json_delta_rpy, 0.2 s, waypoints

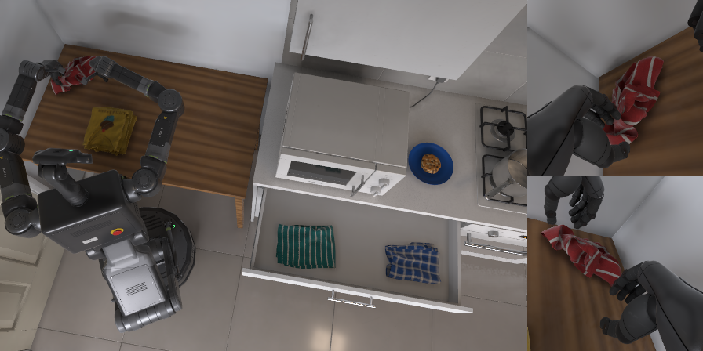R 676 -154 932, 9 4 -99, 93 34 10, 36, tips 15 21 124, 21 72 125, 4 72 125, -12 72 121, -28 74 109. L 730 25 923, -3 1 -100, -96 28 3, 35, tips 15 -22 124, 21 -72 126, 4 -72 125, -13 -72 121, -28 -74 109. Base. Camera -499 -408 2441, 30 -16 -94, -36 -93 5

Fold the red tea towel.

{"right": {"position": {"x": -0.1, "y": 1.1, "z": -0.1}, "rotation": {"roll": 0.1, "pitch": 0.0, "yaw": 0.0}, "thumb": {"thumb_x": 0.1, "thumb_y": 0.1, "thumb_z": 0.0}, "middle": {"middle_x": 0.0, "middle_y": 0.7, "middle_z": 0.1}, "little": {"little_x": 0.1, "little_y": 0.1, "little_z": 0.0}}, "left": {"position": {"x": 0.0, "y": 1.1, "z": -0.7}, "thumb": {"thumb_x": 0.0, "thumb_y": -0.1, "thumb_z": 0.0}, "index": {"index_x": 0.5, "index_y": -0.3, "index_z": -0.7}, "middle": {"middle_x": 0.0, "middle_y": -0.1, "middle_z": 0.0}, "ring": {"ring_x": -0.3, "ring_y": 0.1, "ring_z": -0.1}}, "base": {"forward": 13.4, "left": 10.8, "turn_left": 1.8}}
